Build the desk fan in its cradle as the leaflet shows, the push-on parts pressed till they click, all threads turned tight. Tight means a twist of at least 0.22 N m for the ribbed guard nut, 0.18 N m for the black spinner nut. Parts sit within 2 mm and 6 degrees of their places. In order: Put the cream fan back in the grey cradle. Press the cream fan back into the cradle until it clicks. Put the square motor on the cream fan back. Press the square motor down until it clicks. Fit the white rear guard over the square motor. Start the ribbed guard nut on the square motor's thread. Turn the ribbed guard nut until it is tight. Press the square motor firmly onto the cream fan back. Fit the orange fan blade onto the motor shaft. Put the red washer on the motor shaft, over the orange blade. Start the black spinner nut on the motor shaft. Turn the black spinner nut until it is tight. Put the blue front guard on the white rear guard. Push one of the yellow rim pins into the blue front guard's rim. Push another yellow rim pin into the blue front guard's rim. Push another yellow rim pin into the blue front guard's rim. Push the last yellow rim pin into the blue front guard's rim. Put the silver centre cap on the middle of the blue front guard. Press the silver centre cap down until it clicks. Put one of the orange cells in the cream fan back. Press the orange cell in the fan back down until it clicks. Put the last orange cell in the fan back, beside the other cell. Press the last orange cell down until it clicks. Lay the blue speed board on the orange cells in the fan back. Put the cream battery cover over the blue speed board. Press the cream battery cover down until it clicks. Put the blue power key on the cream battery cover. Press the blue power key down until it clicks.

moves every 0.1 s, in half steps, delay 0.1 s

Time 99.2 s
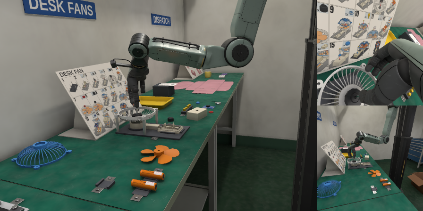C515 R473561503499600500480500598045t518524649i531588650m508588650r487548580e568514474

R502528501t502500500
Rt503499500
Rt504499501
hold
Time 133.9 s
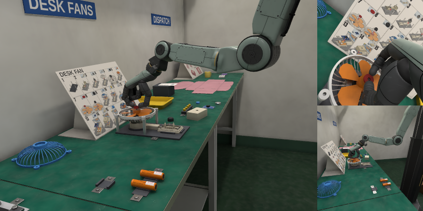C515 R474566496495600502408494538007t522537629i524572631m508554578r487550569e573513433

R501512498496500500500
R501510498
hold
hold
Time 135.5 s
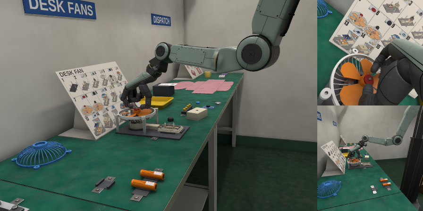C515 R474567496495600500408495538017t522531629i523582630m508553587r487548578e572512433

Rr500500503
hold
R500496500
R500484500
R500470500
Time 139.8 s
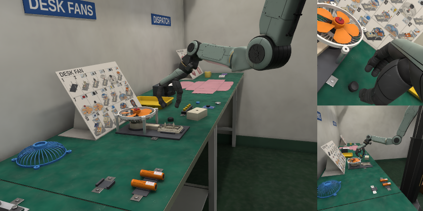C515 R510569520500600500407500537042t520526649i531587650m508587649r487548579e582513438

hold
R498504499
R499524495
R496544491
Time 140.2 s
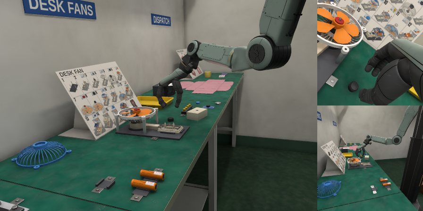C515 R510572520500600500407500537042t520526649i531587650m508587649r487548580e582513438

R497554489
R498554492
R499544495500500500500
R498528499
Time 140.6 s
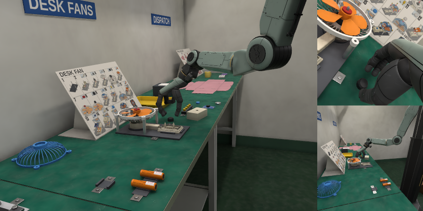C515 R509582518500600500407500537042t520526649i531587650m508587649r487548580e582513438

R500514500
hold
hold
hold
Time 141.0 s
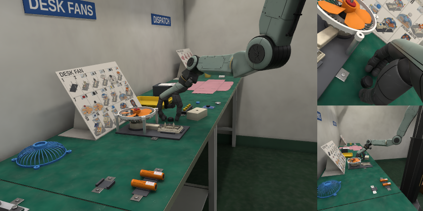C515 R509585518500600500407500537042t520526649i531587650m508587649r487548580e581513438

hold
Rt499499500
R500502500
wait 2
Rt500503500i500497500m500497500
Rt500504500i500496500m500496500
Ri500496500
Rt500505500i500496500m500496500
Ri500496500m500496500
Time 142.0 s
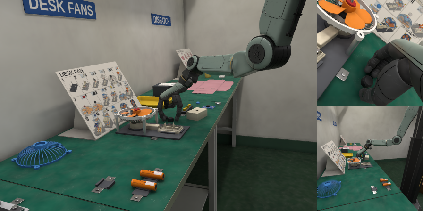C515 R509585518500600500407500537035t520528649i531582650m508583649r487548580e581513438

Rt500505500i500496500m500496501
Rt500505500i500496500m500496501
Rt500506500i500496500m500495500
Rt500506500i500495500m500494500
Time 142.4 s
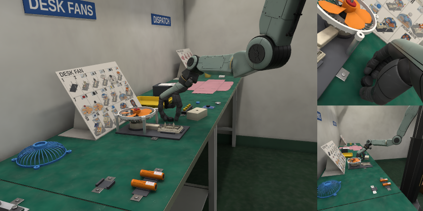C515 R509584518500600500407500537026t520531649i531577650m508577650r487548580e581513438

Rt500507499i500495500m500494499
Rt500507499i500495500m500495500
Rt500505499i500499500m500499500
Rt500510498i499498499m500497499r500500498
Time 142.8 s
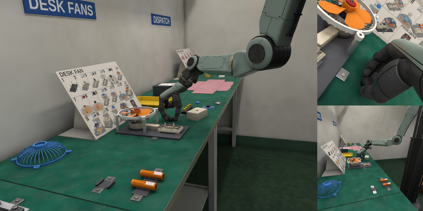C515 R509584518500600500407500537021t520533649i531573650m508573651r487548580e581513438

Rt501515496i499496498m500495497r500500496
Rt501516496i499495498
Rt501516496i499493498m499493497r500500496
Rr500500497
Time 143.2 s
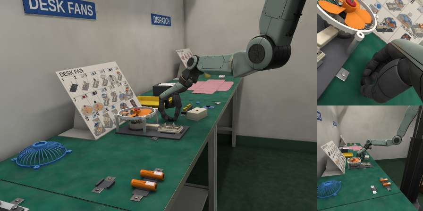C515 R509584518500600500407500537020t520535649i530574650m508573650r487548575e581513438

Rr500500497
Rr500501497
R500494500
R500478500r500501497
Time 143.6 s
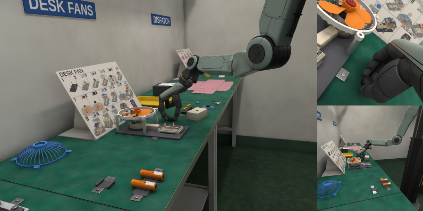C515 R509583518500600500407500537019t520535649i530573650m508573650r487549571e581513438

R498454499500498500500
R495432497500494500500r500501497
R488422493500486500500
R479422488500474500500
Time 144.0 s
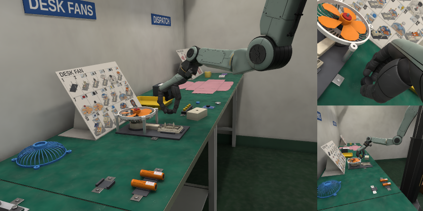C515 R508569517500600501404500530019t520535649i530573650m508573650r487550568e582513437

R473434486498468499500t500515496r500502499
R472452485498464499500
R471468482497464501500
R472478481497464501500
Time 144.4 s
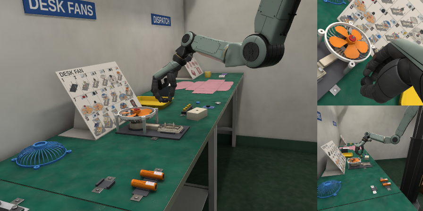C515 R502560513500600500400500507019t520535649i530573650m508573650r487552567e577511443

R473484483500464500500
R473490483500464500500
R471492482498464499500
R471492482498464499500
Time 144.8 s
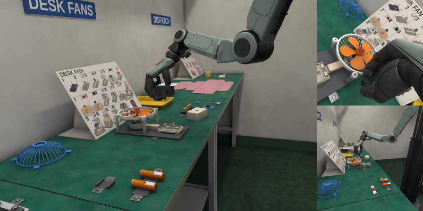C515 R495557509501600500403501476019t520535649i530573650m508573650r487552567e572508449

R473494483499464502500
R474494482499464502500
R474494482500464500500
R473494483500466500500
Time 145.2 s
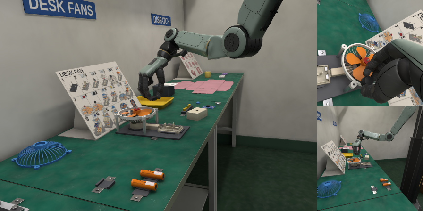C515 R490556505500600501412500453019t520535649i530573650m508573650r487552567e565503455

R473494483498466499500
R473492483498464499500
R471492482500464500500
R474494482500466500500
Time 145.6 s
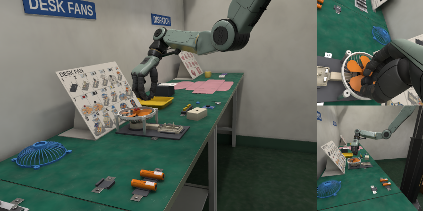C515 R483554501500600500430500428019t520535649i530573650m508573650r487552567e557497460

R474494482500466500500
R473492483500464500500
R473494483500464500500
R473500483500466500500
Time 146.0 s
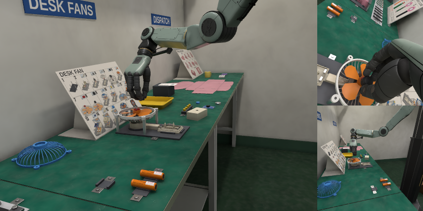C515 R477553497500600501452501412019t520535649i530573650m508573650r487552567e548490464

R477512484498472499500
R486528489498480499500
R491528495500490500500
hold
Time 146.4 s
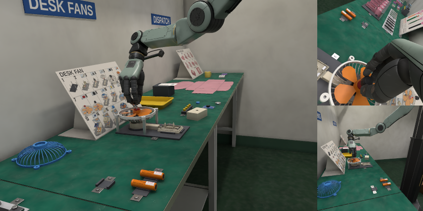C515 R474558495501600500464500407019t519535649i530573650m508573650r487552567e540482467

R500502500
hold
hold
R501506498500498500500
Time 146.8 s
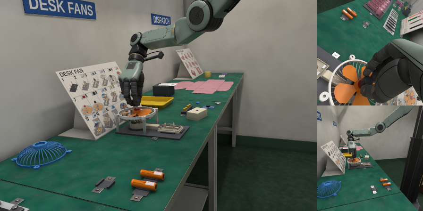C515 R474558495500600500464500407019t519535649i530573650m508573650r487552567e540482467

R502512497
R501514498
R501512498
hold
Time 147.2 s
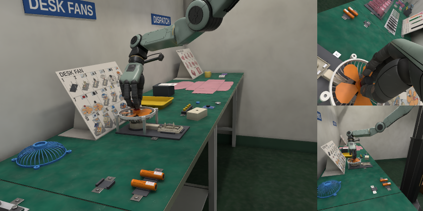C515 R474561495500600500465500406019t519535649i530573650m507573650r487552567e540482468

hold
hold
R501502498500512500500
R500502500500524500500
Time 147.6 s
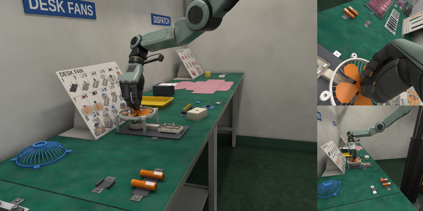C515 R474561495500600500462500408019t519535649i530573650m507573650r487552567e541483467

R501500498500540500500
R500502500499554502500t502514497m501494498
R500502500499562502500
R500502500500568500500
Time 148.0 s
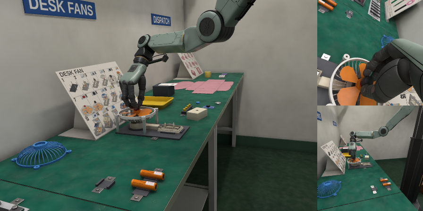C515 R474561495500600500426500433019t519535649i531573650m509574650r487552567e551495460

R500502500502574501500
R500502500502578501500
R500502500500576500500
R500502500500572500500
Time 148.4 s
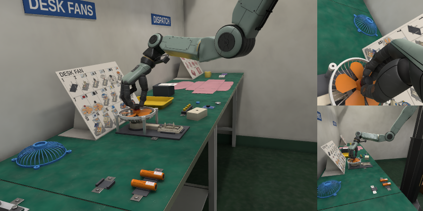C515 R474561495501600499401501483019t519535649i531573650m509574650r487552567e562506447

R500502500502568501500
R500502500502564501500
R500502500502562501500
R500502500502562501500
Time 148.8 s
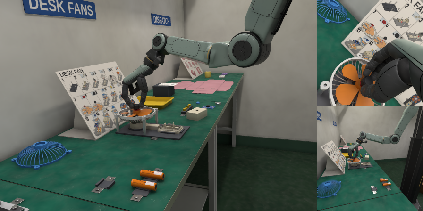C515 R474561495500600499405500532019t519535649i531573650m509574650r487552567e569511437

R500502500502560501500
R500502500502558501500
R500502500500556500500
R499502502501558498500
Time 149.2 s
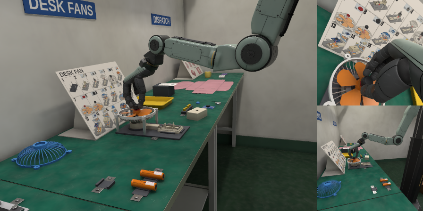C515 R474561495500600499424500565019t519535649i531573650m509574650r487552567e570512431

R499502502501558498500t503513497m499493497
R500502500503558499500
R502502501501560498500
R502502501500564500500
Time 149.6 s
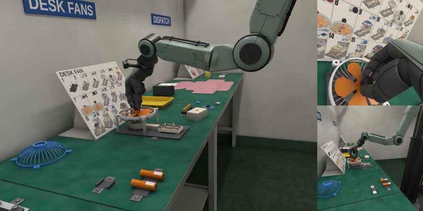C515 R474561496500600500460500592019t520535649i531573650m508573650r487552567e566511429

R499502502500568500500
R500502500501570498500
R502502501499574497500
R501502503499578497500
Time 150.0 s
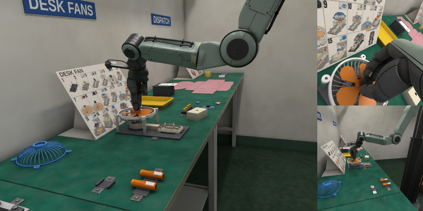C515 R474561496499600500513500599019t521535649i531573650m508573650r487552567e554507431

R501502503499578497500
R500500500499576497500
R502500501499574497500t500514496m500495498
R502502501500564500500
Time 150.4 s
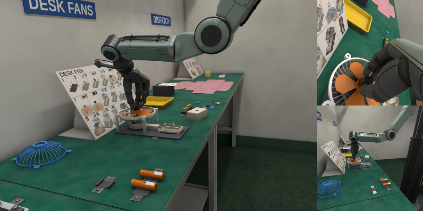C515 R474561496500600500570500571019t520535649i531573650m508573650r487552567e537495437

R502500501500556500500
R502500501498552499500
R502502501498544499500
R502500501498524499500
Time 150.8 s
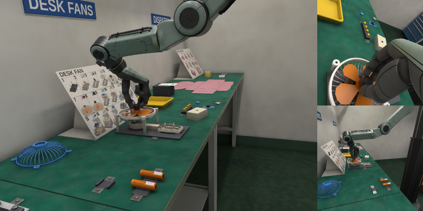C515 R474561496500600501590500543019t519534649i531572650m508573650r487552567e525483444

hold
hold
Rt501509498i499496499m500497499
R501502498497496501500t500502500i500499500m500499500
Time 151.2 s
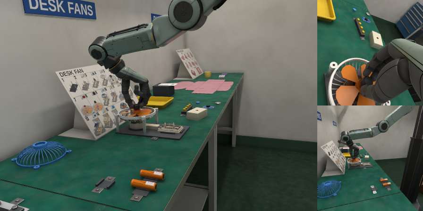C515 R474561496500600500591500542020t519534649i530573650m508573650r487552567e524481445

Rt500499500i500501500m500501500
R500502500500496500500
R500502500500492500500i500501500m500501500
R498502499500484500500t500500499i500501500m500502500
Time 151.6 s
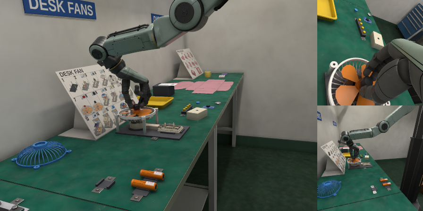C515 R475561496500600500588500547023t520532649i531574650m508574650r487552567e525483444

R500502500500466500500t500497500i500504500m500504500
R500500500500450500500t500495500i500508500m500507500r500498505
R501500498502444501500t500498500i500506500r500498506
R500500500502438501500t500501500r500499506
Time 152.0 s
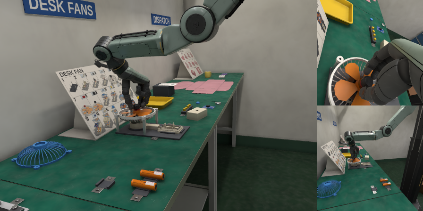C515 R475561496500600500570500572033t519529649i531581650m508580650r487550571e535494438

R500500500500428500500r500499506
R498500499499422502500r500499506
R500500500501422503500r500498505
R500500500502422501500
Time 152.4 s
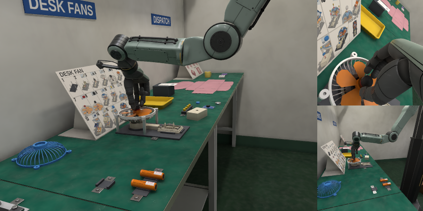C515 R474561496501600499520501598032t520531649i531581650m508581650r487549578e552505432

R500500500502424501500
R499500502501430503500
R500502500501434503500
R500502500499438502500
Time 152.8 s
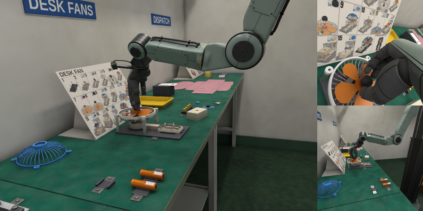C515 R475562495501600500460500592032t520531649i531581650m508581650r487548579e565511429

R500500500499440502500
R499498502501442503500
R500500500499444502500
R497500501499444502500
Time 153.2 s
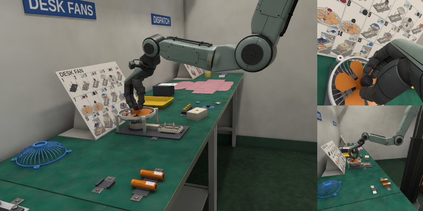C515 R474562495501600500425500566032t520531649i531581650m508581650r487548579e570513430

R497500501499442502500
R499500502499442502500
R499498502499442502500
R500500500497442501500
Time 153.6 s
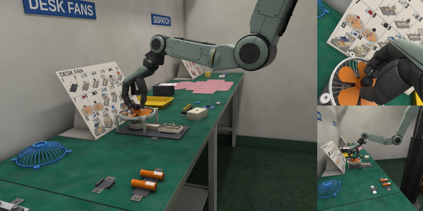C515 R474562495500600501405500532032t520531649i531581650m508581650r487548579e570512435

R500500500497440501500
R500500500497438501500
R499498502497434501500
R499498502498430499500
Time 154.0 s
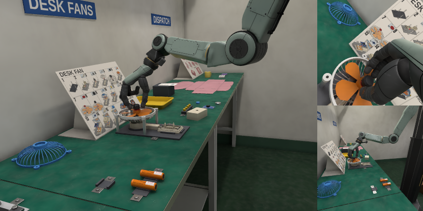C515 R474562495500600501401500484032t520531649i531581650m508581650r487548579e564507444

R500500500498428499500
R500500500498428499500
R500498500498426499500
R500496500498432499500
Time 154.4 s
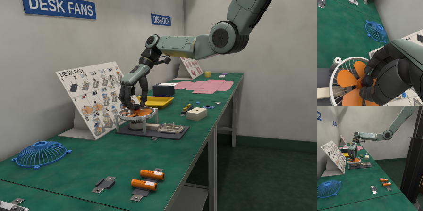C515 R474562495499600501429500429032t520531649i531581650m508581650r487548579e554497457

R500498500498444499500
R501498498498450499500
R501498498499450497500
R500498500499462497500
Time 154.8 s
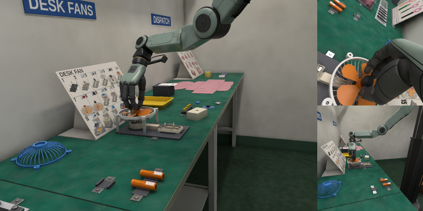C515 R474562495500600500458500409032t520531649i531581650m508581650r487548579e542485466

hold
hold
R501498498500500500500
hold
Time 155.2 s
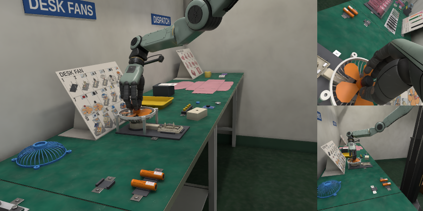C515 R474561495500600500465500406032t520531649i531581650m508581650r487548579e540481468

R500500500500502500500t500505500i500496500m500496500
R500500500500504500500t500507500i500495500m500495500
R500500500500504500500i500495500m500495500
Rt500501499i500495500m500494500
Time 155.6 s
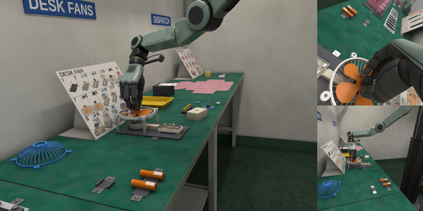C515 R474561495500600500462500407023t520535650i531576650m508576650r487548579e540482467

Ri500495500m500494500
Ri500494500m500500499
Rt500506499i500499500m500499499
Rt501512498i499499499m500497498r500501498
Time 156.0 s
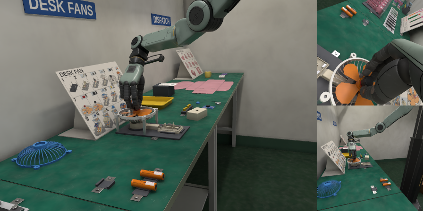C515 R474562495500600500462500407021t520534649i531573651m508575650r487548579e540482467

Rr500500496
R500500500500502500500i499497499m500496499
R498500499500506500500t501509498r500500497
R499500497500510500500m500495498r500500497
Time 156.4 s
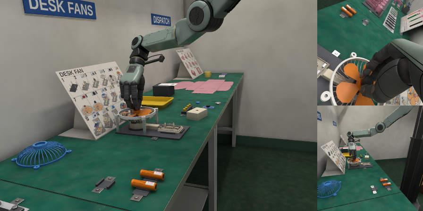C515 R474562495500600500461500408020t520535649i531574650m508575650r487548575e541483467

R501500498500524500500i499496498r500500497
R500500500500542500500t501511497i499496498r500501497
R500500500500554500500t501512497i499495498m499494498r500501497
R498500499500562500500t501512497r500501497
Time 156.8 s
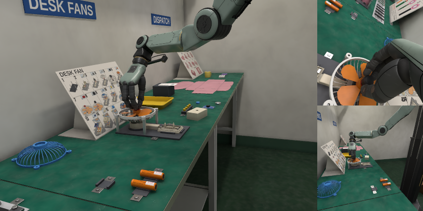C515 R474562495501600500436500423020t519536649i530574650m508575650r487549571e549493461

R498500499502570501500r500501497
R500500500502576501500
R500500500501576503500r500501498
R500500500501572503500
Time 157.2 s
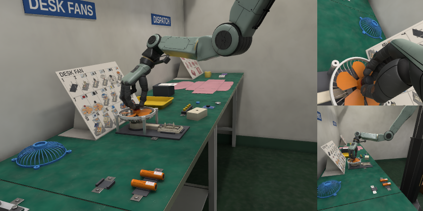C515 R474562495500600500403500475019t519536649i530574650m508574650r487551568e561505448

R499500502500568500500
R499500502500566500500
R499500502502564501500
R501500503502560501500
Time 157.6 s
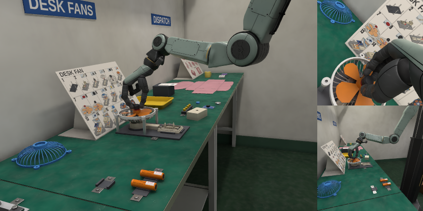C515 R474562495500600499403500525019t520536649i530574650m508574650r487551567e569511438

R501500503502558501500
R501500503500558500500
R501498503501558498500
R501500503501558498500
